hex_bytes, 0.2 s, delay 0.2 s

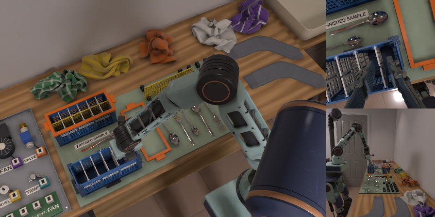R -118 1185 514, -12 97 23, 88 0 47, 28. Base. Camera 2134, 2 86 51, 100 -2 0

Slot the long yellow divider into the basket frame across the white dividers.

82480277A800800800CC0800800800
